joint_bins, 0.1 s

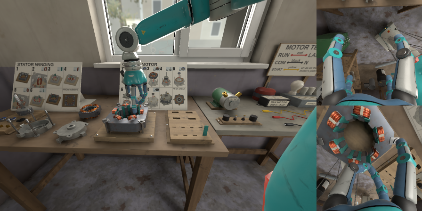R joints 87 54 -95 90 -83 72 3, 495 -262 112, -4 -5 -100, -68 -73 7, 0, tips 0 -5 121, 76 0 122, 0 4 122, -75 0 122. L joints 106 50 -65 83 -70 109 -29, 464 168 419, 0 0 -100, 0 -100 0, 126, tips 0 73 123, 73 0 123, 0 -73 123, -73 0 123. Torso joints 470. Head -41 26. Camera 146 -61 290, 67 -59 -44, -66 -75 0

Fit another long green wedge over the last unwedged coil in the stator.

126 127 127 128 127 126 128 0 128 128 128 128 128 128 128 128 128 128 128 128 128 128 128 128 128 128 128 255 128 128 128 128 128 128 128 128 128 128 128 128 128 128 128
